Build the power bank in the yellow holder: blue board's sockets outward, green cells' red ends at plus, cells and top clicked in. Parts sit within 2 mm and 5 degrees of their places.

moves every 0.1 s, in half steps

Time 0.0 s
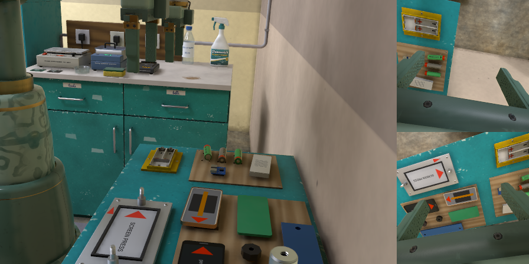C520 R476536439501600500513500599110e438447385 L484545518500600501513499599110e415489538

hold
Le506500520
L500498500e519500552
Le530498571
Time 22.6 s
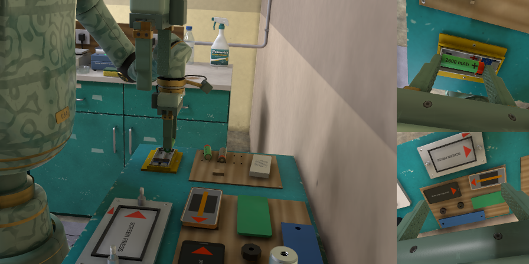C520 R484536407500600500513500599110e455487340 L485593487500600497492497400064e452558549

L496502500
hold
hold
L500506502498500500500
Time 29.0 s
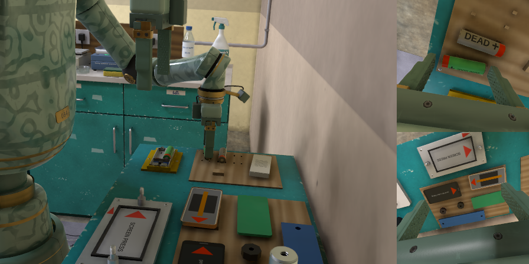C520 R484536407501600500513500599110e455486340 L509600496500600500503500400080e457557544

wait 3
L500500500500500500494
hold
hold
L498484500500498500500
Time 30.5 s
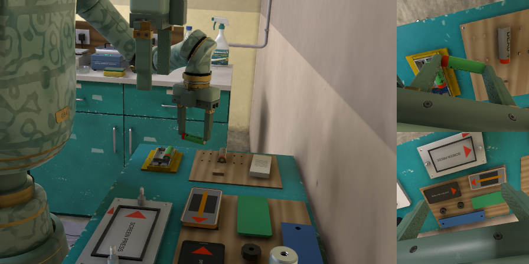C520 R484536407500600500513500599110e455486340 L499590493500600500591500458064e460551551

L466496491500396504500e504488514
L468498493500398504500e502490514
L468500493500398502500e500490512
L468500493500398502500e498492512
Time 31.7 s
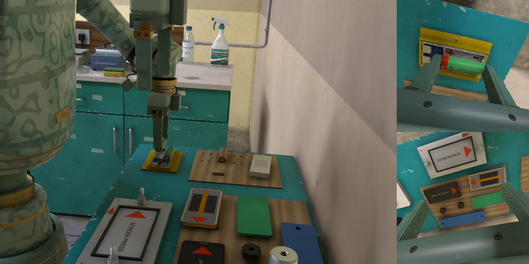C520 R484536407501600500513500599110e455486340 L479593488500600497510503599064e457549557

L496502498500496500500
hold
hold
L500506500
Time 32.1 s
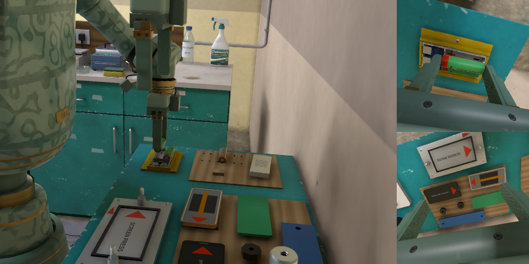C520 R484536407501600500513500599110e455486340 L479593487500600497509503600064e457550557

L500512500
L500512500
L498508500
L500506502
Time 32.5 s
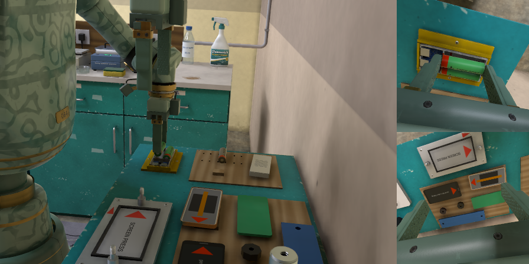C520 R484536407501600500513500599110e455486340 L479596487500600497509503600064e456551556

L500504504
L500506504
L498508502502500500500
L498512500504500500500
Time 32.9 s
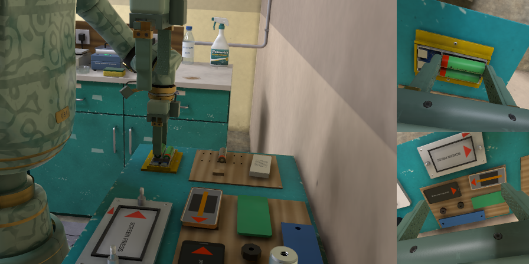C520 R484536407501600500513500599110e455486340 L479598488500600498509502600064e455551557

L500512498506500500500
hold
L500502500
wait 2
L500502500502500500510
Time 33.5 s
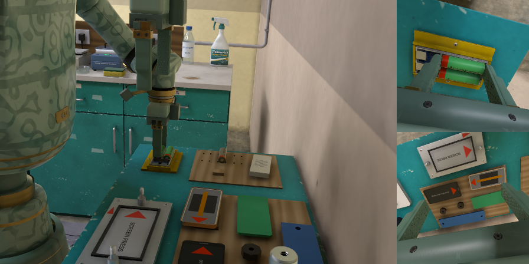C520 R484536407501600500513500599110e455486340 L479599488500600500509501600064e455552555

hold
hold
hold
L498494500
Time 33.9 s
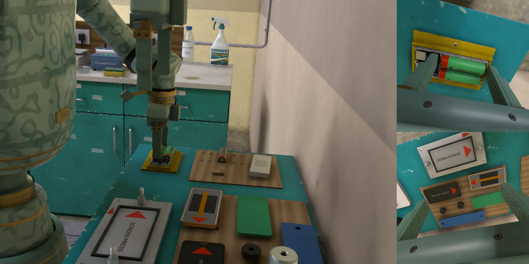C520 R484536407500600500513500599110e455486340 L479599488500600500509500600074e456552555

L498486500
L500484500
L502490500
L500496500
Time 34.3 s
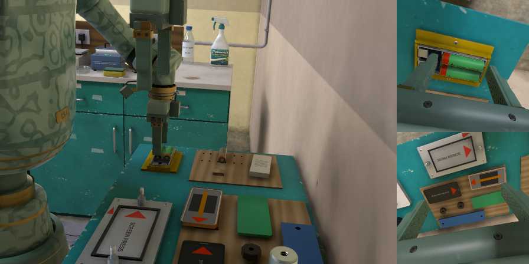C520 R484536407501600500513500599110e455486340 L479597488500600500509500600074e457551555

hold
hold
L500498500500500500470
hold
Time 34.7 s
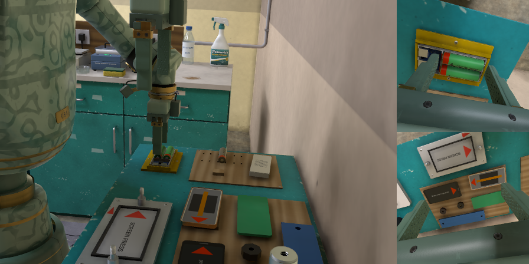C520 R484536407501600500513500599110e455486340 L479596488500600500509500600071e457551555

hold
L498500500
L498502500
L498508500
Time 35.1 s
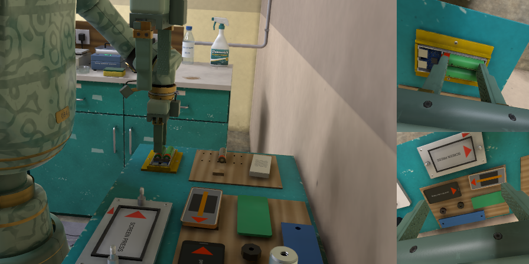C520 R484536407501600500513500599110e455486340 L479597488500600500509500600044e457551555

L500516500
L500518500
L500522500e482516496
L500526500e480518496
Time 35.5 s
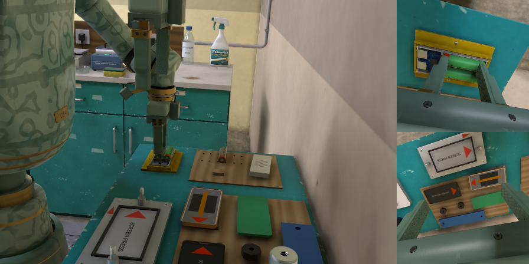C520 R483536407501600500513500599110e455486340 L479597488500600500509500600044e456552555

L500530500e482516500
L500532500e486512498
hold
hold
hold
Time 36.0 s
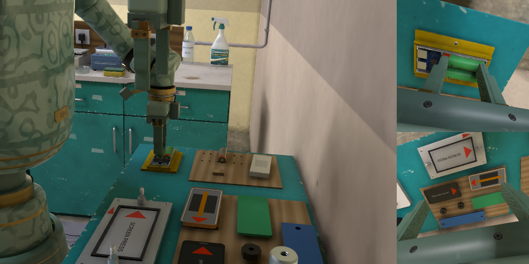C520 R483536407501600500513500599110e455486340 L479598488500600500509500600044e455552555

L500514502
L502496500500502502500
L520472498500508500500
L542450493498518498514
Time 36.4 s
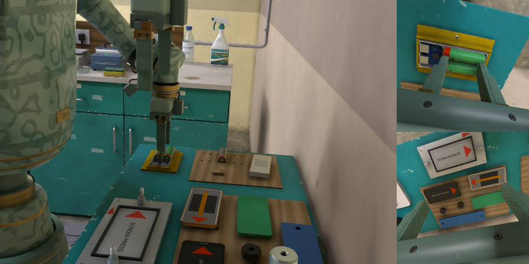C520 R484536407500600500513500599110e455487340 L482594487500600500513500599047e458551554

L570458486498546500500e543484473
L594480482500574500500e539496455
L608494480500592500500e535504445
L612496479500600498500e533504437
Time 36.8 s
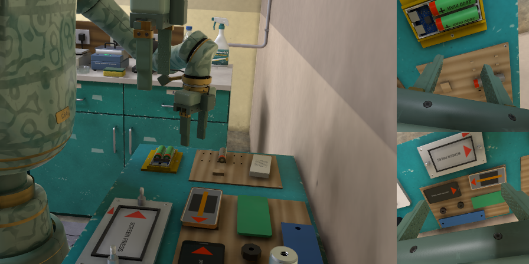C520 R484536407501600500513500599110e455486340 L503590483499600500564501577058e467549546

L610498481500604498500e532502431
L610498481498604498500
L610500481498602496500
L604500482500594496500
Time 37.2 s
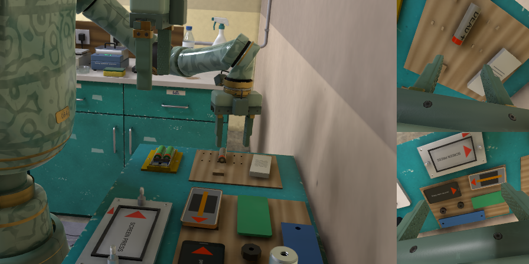C520 R484536407501600500513500599110e455486340 L526590480499600500599501512058e474547531

L590504484500574496500
L574510486500550496500
L554518491500528496500
L534522495
